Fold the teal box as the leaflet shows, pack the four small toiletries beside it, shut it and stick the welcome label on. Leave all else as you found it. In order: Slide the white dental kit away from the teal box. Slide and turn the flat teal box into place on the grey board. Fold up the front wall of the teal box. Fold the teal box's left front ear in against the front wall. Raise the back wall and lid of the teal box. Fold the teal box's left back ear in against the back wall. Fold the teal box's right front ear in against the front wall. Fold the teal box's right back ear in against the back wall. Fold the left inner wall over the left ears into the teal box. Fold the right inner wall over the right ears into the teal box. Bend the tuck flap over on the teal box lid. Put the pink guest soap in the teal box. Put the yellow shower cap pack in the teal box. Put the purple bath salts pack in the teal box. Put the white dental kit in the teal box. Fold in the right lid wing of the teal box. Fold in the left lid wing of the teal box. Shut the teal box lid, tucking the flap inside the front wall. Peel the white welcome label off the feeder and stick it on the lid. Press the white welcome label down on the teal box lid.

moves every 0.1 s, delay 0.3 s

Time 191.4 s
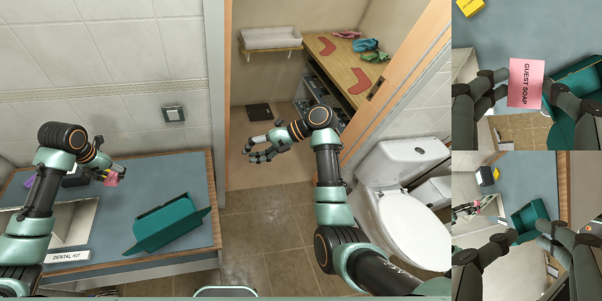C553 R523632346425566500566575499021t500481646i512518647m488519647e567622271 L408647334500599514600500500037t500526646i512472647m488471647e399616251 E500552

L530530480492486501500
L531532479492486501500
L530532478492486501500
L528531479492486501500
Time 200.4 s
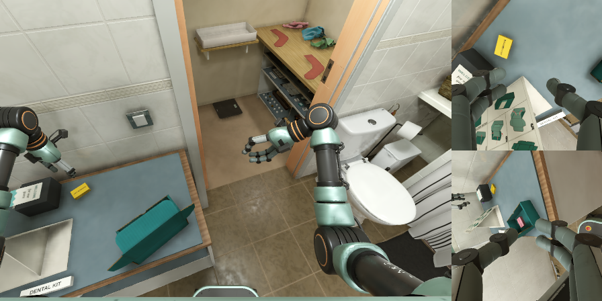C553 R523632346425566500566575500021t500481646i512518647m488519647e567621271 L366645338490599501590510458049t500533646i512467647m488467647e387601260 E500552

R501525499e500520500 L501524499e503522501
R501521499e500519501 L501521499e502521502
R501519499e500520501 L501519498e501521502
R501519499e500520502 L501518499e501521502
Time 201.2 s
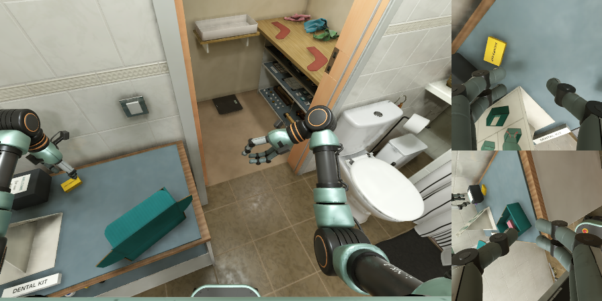C553 R523634346425566500566575499021t500481646i512518647m488519647e567621271 L366647338490599501590510458049t500533646i512467647m488467647e387601260 E500552

R501520499e500520501 L501519499e501521502
R501519498e500520501 L501519498e501521502
R501519498e500520501 L501519498e501521502
R501520499e500520501 L501519499e501521502
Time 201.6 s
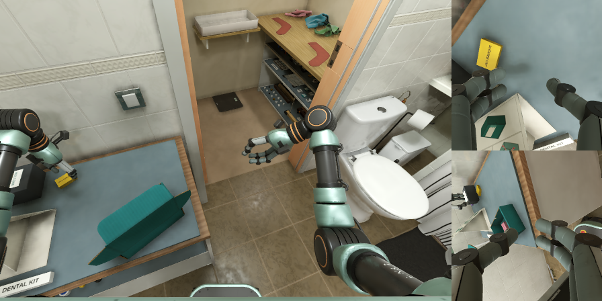C553 R523634346425566500566575499021t500481646i512518647m488519647e567621271 L366647338490599501590510458049t500533646i512467647m488467647e387601260 E500552

R501518499e500519502 L501517499e501520502
R501518499e500519502 L501518499e501520502
R501516499e500519502 L501516499e501520502
R501514499e500519503 L501514499e500520502
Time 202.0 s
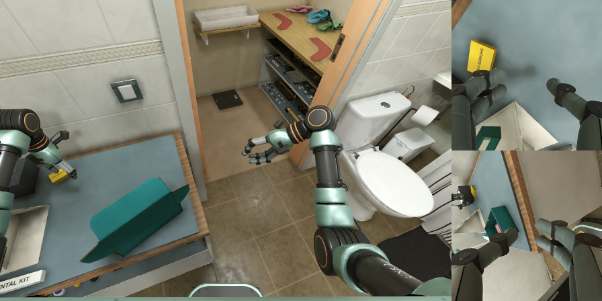C553 R523634346425566500566575499021t500481646i512518647m488519647e567621271 L366647338490599501590510458049t500533646i512467647m488467647e387601260 E500552

R501508499e500512503 L501507499e500513502
hold
hold
hold
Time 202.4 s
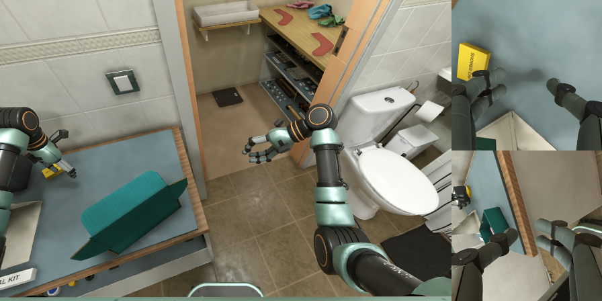C553 R523632346425566500566575500021t500481646i512518647m488519647e567621271 L366645338490599501590510458049t500533646i512467647m488467647e387601260 E500552

hold
hold
L485495505501506500500t500506500i500495500m500495500
L470490511501512500500t500513500i500487500m500487500
L463487514502515500500i500488500
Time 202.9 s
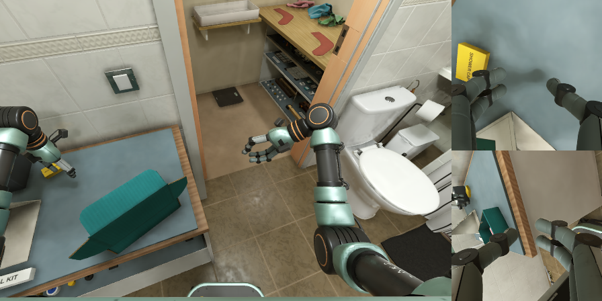C553 R523632346425566500566575500021t500481646i512518647m488519647e567622271 L366645338490599501590510458049t500533646i512467647m488467647e387601260 E500552

L464488514502515501500
L463487514502515501500
L466488513502514501500
L480492507502509501500t500501500
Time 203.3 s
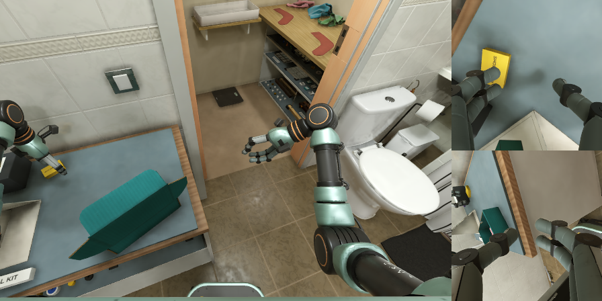C553 R523632346425566500566575499021t500481646i512518647m488519647e567622271 L358643342490599503585510448064t500541646i512460647m488460647e386597265 E500552

hold
hold
hold
L501498499500500500500
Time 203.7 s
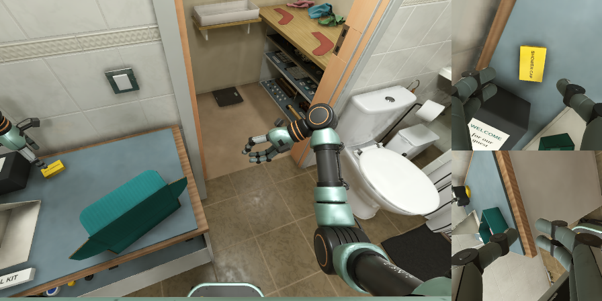C553 R523632346425566500566575499021t500481646i512518647m488519647e567622271 L343638348492599508573512432074t500546646i512455647m488455647e386589273 E500552

L501501499t500496500i500504500m500504500
L503515499t500495500i500505500
L504528499m500505500
L504530499t500495500i500505500m500505500
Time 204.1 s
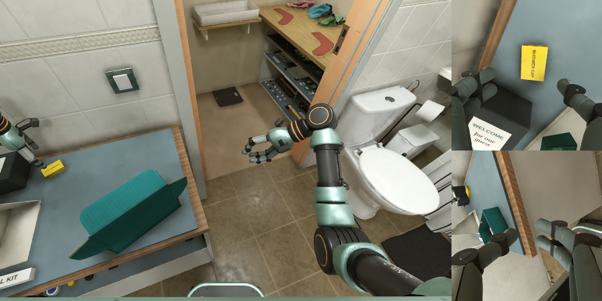C553 R523632346425566500566575499021t500481646i512518647m488519647e567622271 L342638348491599509572512431075t500546646i512455647m488455647e386589273 E500552

L503525499t500495500i500505500m500505500
L502521498t500495500i500505500m500505500
R501499499 L502517498t500495500i500505500m500505500
L502509499t500495500i500505500m500505500
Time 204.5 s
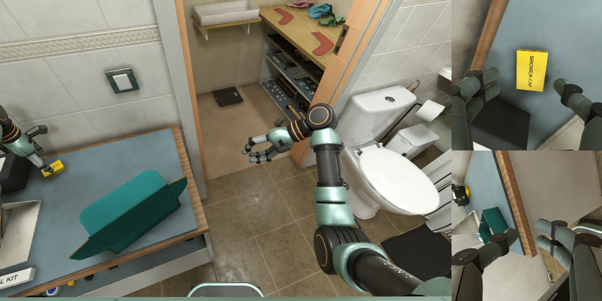C553 R523632346425566500566575499021t500481646i512518647m488519647e567622271 L343648348491599508572512431065t500542646i512460647m488459647e388592273 E500552

L501502499t500495500i500505500m500505500
Lt500495500i500505500m500505500
Lt500495500i500505500m500506500
Lt500495500i500505500m500506500
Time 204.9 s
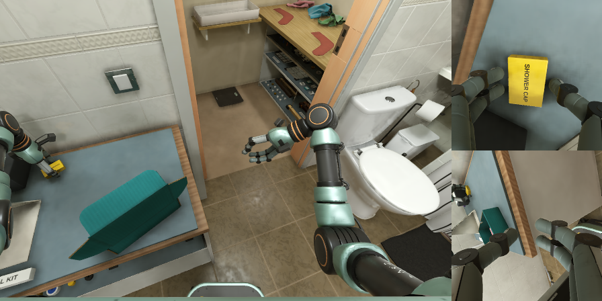C553 R523632346425566500566575500021t500481646i512518647m488519647e567622271 L344655348491599508572512431054t500536646i512465647m488465647e389594274 E500552

Lt500495500i500505500m500506500
Lt500499500i500501500m500501500
Lt500496499i500503499m500503499
Lt500492498i500505498m500505498
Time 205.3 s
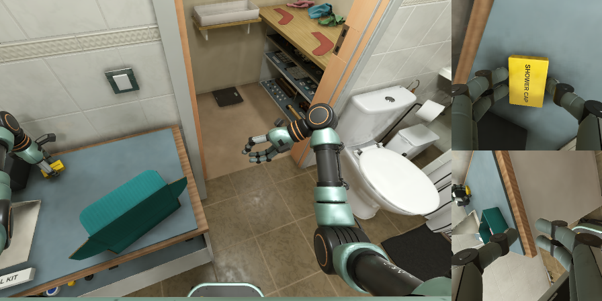C553 R523632346425566500566575499021t500481646i512518647m488519647e567622271 L343656348491599508572512431044t500531646i512470647m488471647e389594274 E500552

Lt500490497i500507498m500508498
Lm500507498
Lt500490498
Lt500491498i500507499
Lm500507499
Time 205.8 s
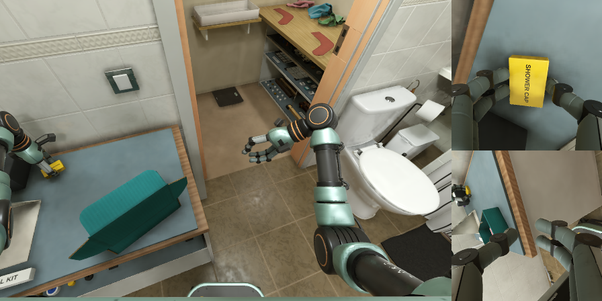C553 R523632346425566500566575499021t500481646i512518647m488519647e567622271 L343656348491599508572512431041t500530645i512472646m488472647e389594274 E500552

hold
hold
hold
hold
L502498499
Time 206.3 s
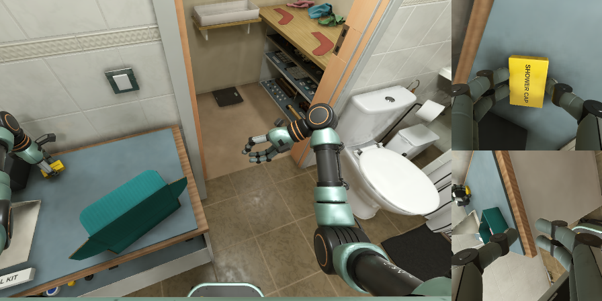C553 R523632346425566500566575499021t500481646i512518647m488519647e567622271 L343656348491599509572512431040t500529645i512472646m488472647e389594274 E500552

hold
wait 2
L501488499
L501476499
L502465498
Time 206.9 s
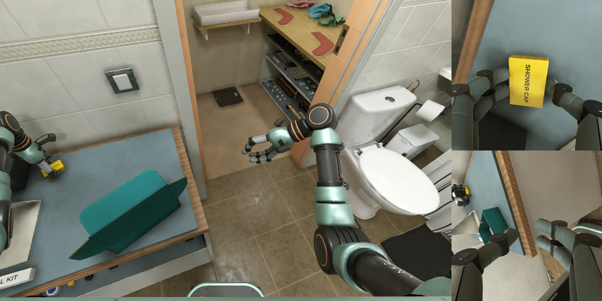C553 R523632346425566500566575499021t500481646i512518647m488519647e567622271 L344656348491599509572512431040t500529645i512472646m488472647e389594274 E500552

L506461497500498500500
L517471493499493499500
L530486489498487497500
L536499486498484497500
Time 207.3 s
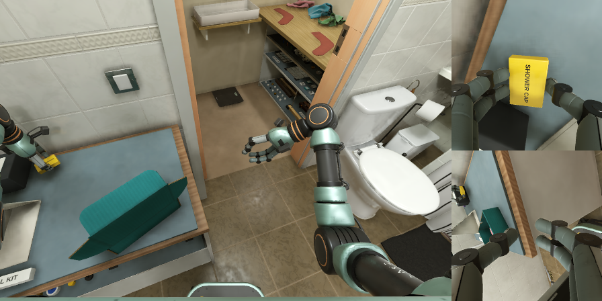C553 R523632346425566500566575499021t500481646i512518647m488519647e567622271 L344647348491599509572512431040t500529645i512472646m488472647e388592272 E500552

L538506486498483497500
L537509486498484497500
L537510486498484497500
L538510486499484497500
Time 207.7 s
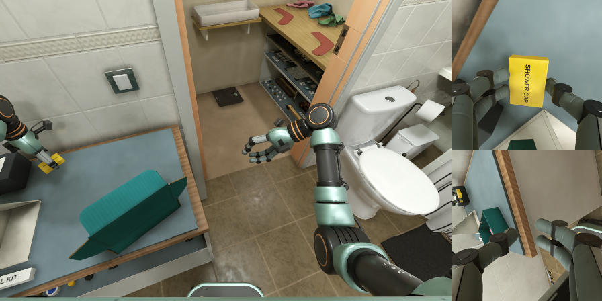C553 R523632346425566500566575499021t500481646i512518647m488519647e567622271 L356640343493600505584509446040t500529645i512472646m488472647e386595267 E500552

L539510486499483497500
L538510487498483497500
L537510487498483496500
L536510487498484496500
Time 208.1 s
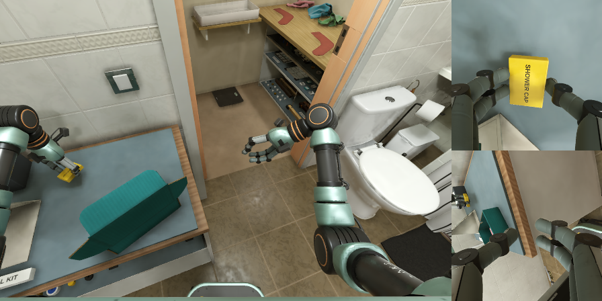C553 R523632346425566500566575499021t500481646i512518647m488519647e567622271 L372645338496600501595505468040t500529645i512472646m488472647e387601260 E500552

L535509486498485497500
L523505491499490498500
hold
hold
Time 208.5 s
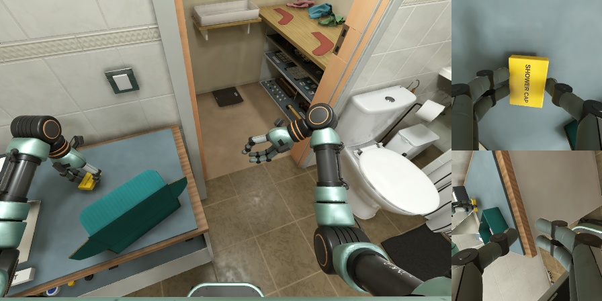C553 R523632346425566500566575499021t500481646i512518647m488519647e567622271 L386650333500600498599500489040t500529645i512472646m488472647e391607256 E500552

hold
hold
hold
L500499499
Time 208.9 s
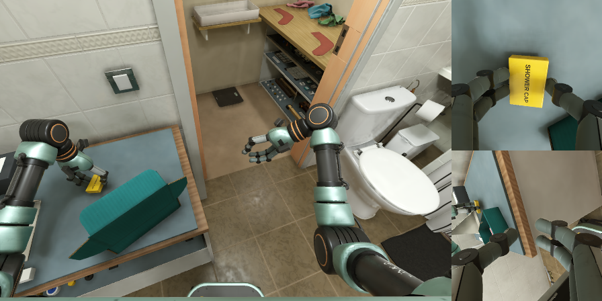C553 R523632346425566500566575499021t500481646i512518647m488519647e567622271 L392651331502600497600498498040t500529645i512472646m488472647e393610255 E500552

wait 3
R501498499 L501497499
R501494499e500494501 L501493499e502496502
R501487499e500488501 L500487499e502489502
R501482499e500482501 L500482499e502483502
R501477498e500479501 L501477498e502480502
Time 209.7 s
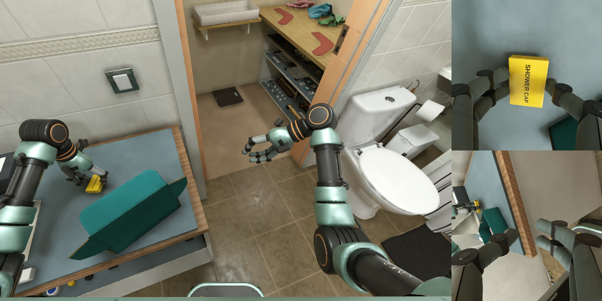C553 R523632346425566500566575499021t500481646i512518647m488519647e567622271 L392651331502600497600498498040t500529645i512472646m488472647e393610255 E500552

R501473499e500477503 L501473498e501479502
R501473499e500477503 L501473499e501478502
R501477499e500478501 L501477499e502480502
R500479499e500478501 L501478499e502480502
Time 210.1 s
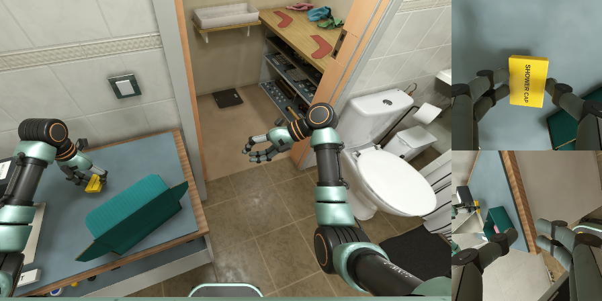C553 R523631346425566500566575499021t500481646i512518647m488519647e567622271 L392651331502600497600498498040t500529645i512472646m488472647e392609255 E500552

R500480499e499479501 L501479499e502481502
R501478499e500479501 L501478499e502480502
R501478499e500479501 L500478498e501480502
R501479499e500479501 L500479498e502480501
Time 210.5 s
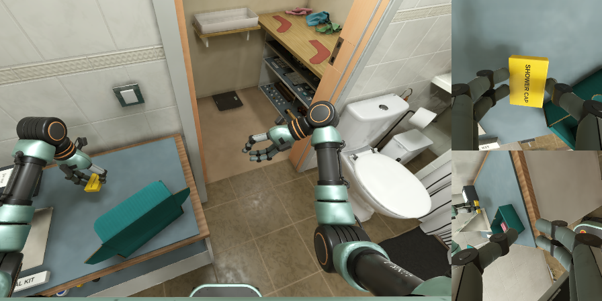C553 R523630346425566500566575499021t500481646i512518647m488519647e567620272 L392649331502600497600498498040t500529645i512472646m488472647e392608255 E500552

R501480498e500479500 L501480498e502481501
R501478498e500479501 L501478499e502480502
R501479499e500479501 L501478499e502481502
R501479499e500479501 L501478499e502481502
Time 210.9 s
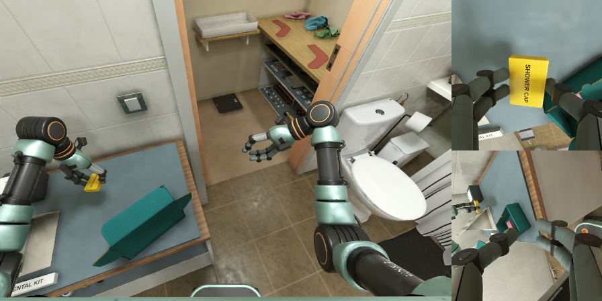C553 R523630346425566500566575499021t500481646i512518647m488519647e567621272 L392649331502600497600498498040t500529645i512472646m488472647e392609255 E500552

R501480499e500479501 L501479499e502481502
R501479499e500479501 L501478499e502480502
R501480499e499479501 L501480498e502481502
R501483499e499480500 L500483498e503482501
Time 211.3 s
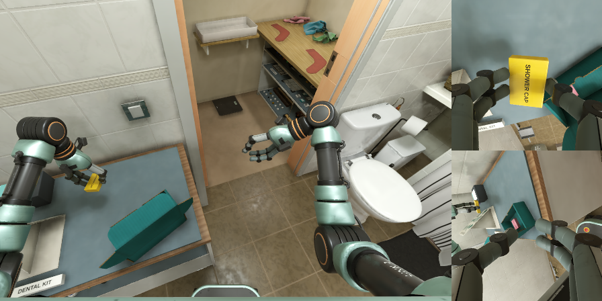C553 R523630346425566500566575499021t500481646i512518647m488519647e567621272 L392649331502600497600498498040t500529645i512472646m488472647e392609255 E500552

R500488498e499484499 L500488499e504486501
L501494499
R501498499
hold
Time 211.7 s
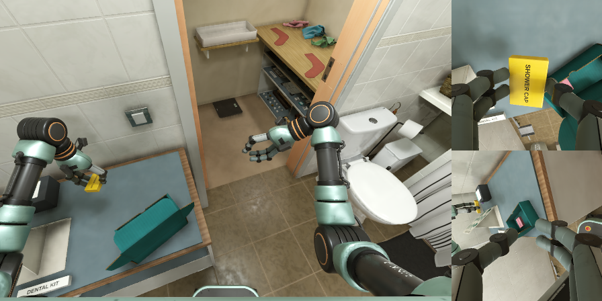C553 R523631346425566500566575500021t500481646i512518647m488519647e567622272 L392650331502600497600498498040t500529645i512472646m488472647e392609255 E500552

hold
hold
L516508493499493499500
L532519488499487498500
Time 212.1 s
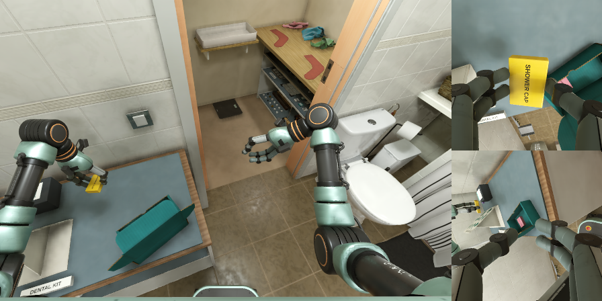C553 R523632346425566500566575500021t500481646i512518647m488519647e567622271 L392651331502600497600498498040t500529645i512472646m488472647e393610255 E500552

L538523486499484498500
L538522487498484498500
L537522487498484497500
L537523487498484497500
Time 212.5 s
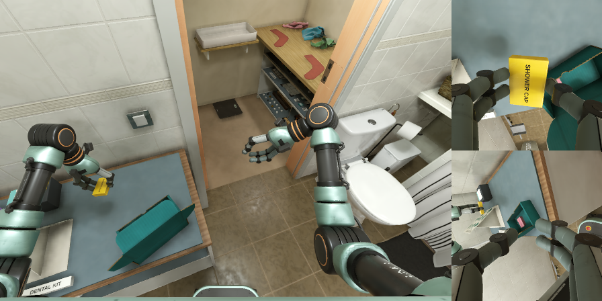C553 R523632346425566500566575499021t500481646i512518647m488519647e567622271 L398655329504600497600496508040t500529645i512472646m488472647e396613252 E500552

L536523487498484497500
L537523486499484497500
L537523486499484497500
L536522487498484498500
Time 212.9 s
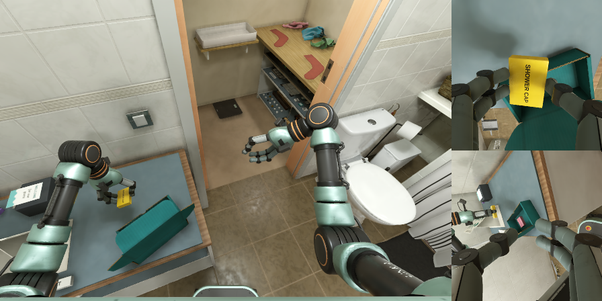C553 R523632346425566500566575499021t500481646i512518647m488519647e567622271 L414666324509600495595493532040t500529645i512472646m488472647e407621248 E500552

L537523486498483498500
L534522487499485497500
L522513491499491498500
hold
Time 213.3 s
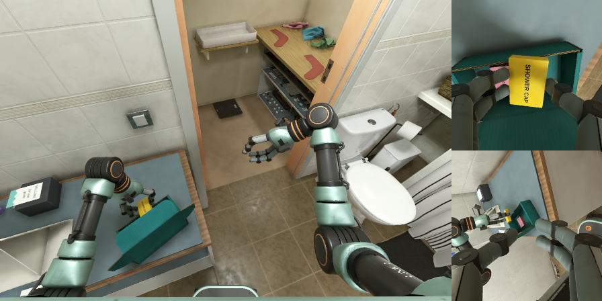C553 R523632346425566500566575500021t500481646i512518647m488519647e567622271 L430676318514599495584491554040t500529645i512472646m488472647e420628242 E500552

hold
L499499500
L500502500
L500515499501499500500
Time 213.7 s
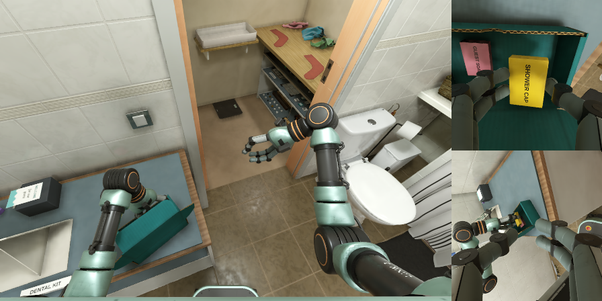C553 R523632346425566500566575500021t500481646i512518647m488519647e567622272 L439682315516599496575490566040t500529645i512472646m488472647e428630238 E500552

L500527499
L500530499
L500524500
L500520500
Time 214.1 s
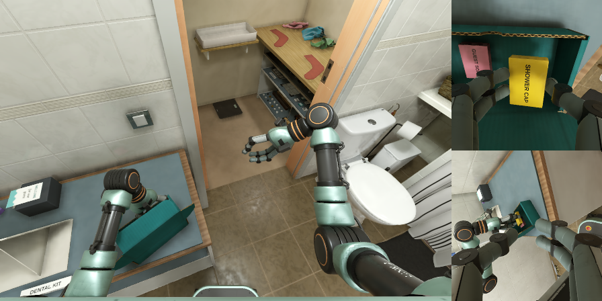C553 R523632346425566500566575499021t500481646i512518647m488519647e567622271 L440685315517599497575490566040t500529645i512472646m488472647e429631237 E500552

L500516499
L500509499
hold
hold
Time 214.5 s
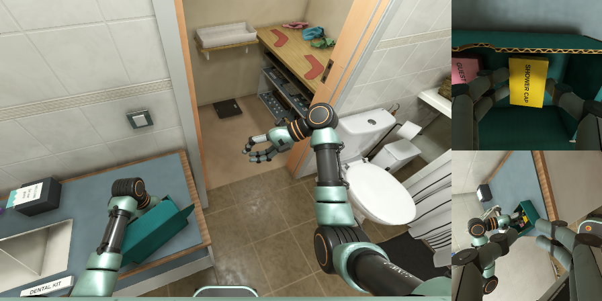C553 R523632346425566500566575499021t500481646i512518647m488519647e567622272 L439696315517599497574490566040t500529645i512472646m488472647e431631238 E500552

hold
Lt500493499i500505499m500505499
Lt500498500i500502500m500502500
Lt500501500i500499500m500499500
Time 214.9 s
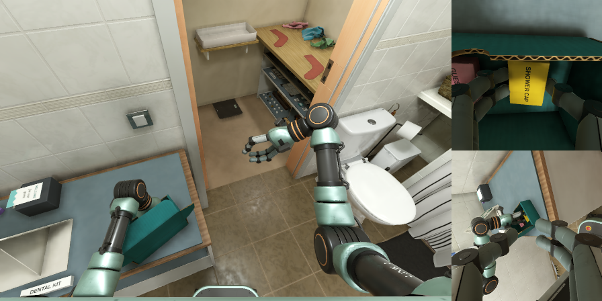C553 R523632346425566500566575500021t500481646i512518647m488519647e567622272 L439699316516599497574490566040t500529645i512472646m488472647e431631238 E500552

Lt500502500i500498500m500497500
Lt500503500i500496500m500496500
Lt500504500i500495500m500495500
Li500494500
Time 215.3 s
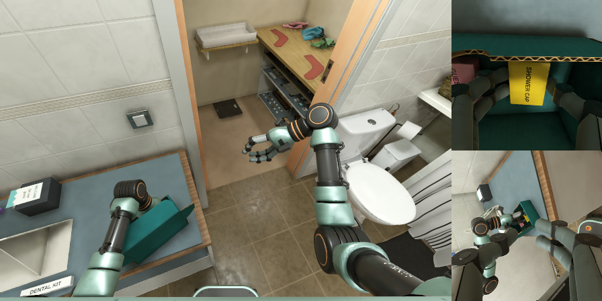C553 R523632346425566500566575499021t500481646i512518647m488519647e567622272 L439699315516599497574490566043t500531646i512472646m488472647e431631238 E500552

Lt500501500
Li500495501
Li500496501
L500498499i500496501
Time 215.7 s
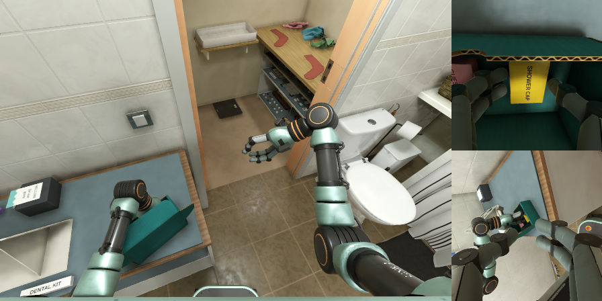C553 R523632346425566500566575499021t500481646i512518647m488519647e567622272 L439699315517599497574490566050t500535646i512469646m488467647e431631238 E500552

L500491498500500499500
L500482498
L499470499500501499500i500501500m500499500
L498463500500502500500
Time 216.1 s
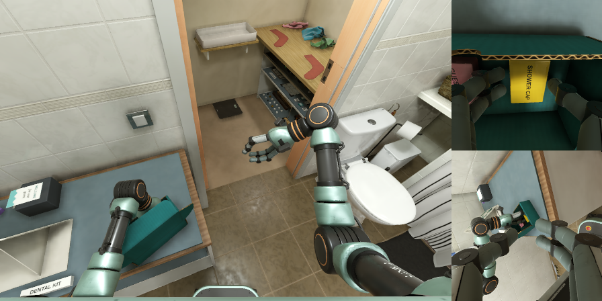C553 R523632346425566500566575500021t500481646i512518647m488519647e567622272 L439699315516599497574490566051t500535646i512466647m488467647e431631238 E500552

L490462505500507501500
L482467510501512502500
L477473513502515503500
L476481513502515504500
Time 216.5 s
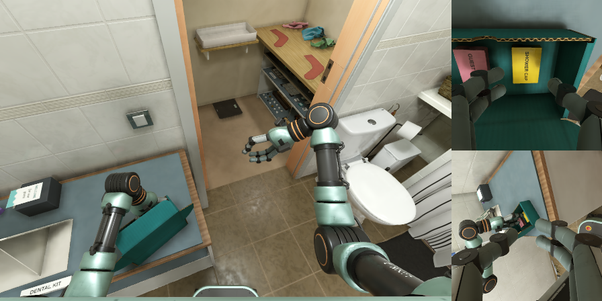C553 R523632346425566500566575500021t500481646i512518647m488519647e567622272 L439686315517598497576489564052t500535646i512465647m488466647e428630237 E500552

L477483513502515503500
L476482513502516503500
L476482513502516504500
L476483513503516504500
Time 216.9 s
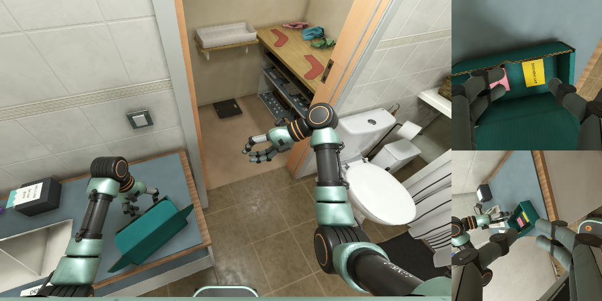C553 R523632346425566500566575499021t500481646i512518647m488519647e567622271 L429675321511599496589492546052t500535646i512465647m488466647e421628243 E500552

L477484512503515503500
L476483512502515503500
L475482513502516504500
L478483512502515503500
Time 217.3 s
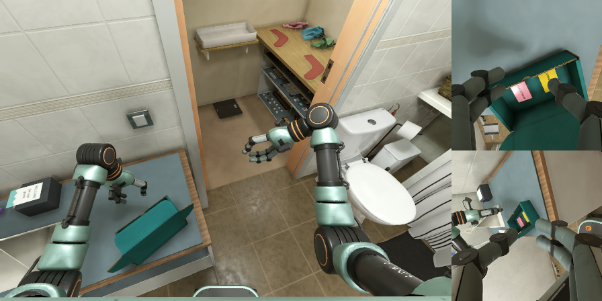C553 R523632346425566500566575499021t500481646i512518647m488519647e567622271 L418668327506600498597495523052t500535646i512465647m488466647e414624249 E500552

L487489507501509502500
L496496502501503501500
hold
L501499498
